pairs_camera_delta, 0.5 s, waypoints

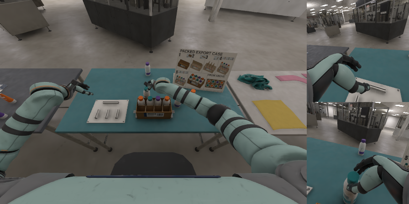R -44 -96 717, -57 41 72, 17 -79 59, 37, tips 13 15 105, 20 64 106, 5 64 106. L -348 -62 552, 43 17 89, 67 60 -44, 44, tips 13 -11 105, 20 -67 105, 5 -68 105. Base. Head 0 53. Camera 650, 0 -59 -81

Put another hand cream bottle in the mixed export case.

R: position x=-3 y=+2 z=+4 rotation rx=+0.1 ry=+0.1 rz=+0.0 grip=-24 thumb thumb_x=+0 thumb_y=+8 thumb_z=+0 index index_x=+0 index_y=-11 index_z=+0 middle middle_x=+0 middle_y=-8 middle_z=+0 | L: position x=+1 y=+0 z=+0 rotation rx=+0.1 ry=+0.0 rz=+0.0 grip=+1 thumb thumb_x=+0 thumb_y=+0 thumb_z=+0 index index_x=+0 index_y=+0 index_z=+0 middle middle_x=+0 middle_y=+0 middle_z=+0 | base forward=+0 left=+0 turn_left=+0.0
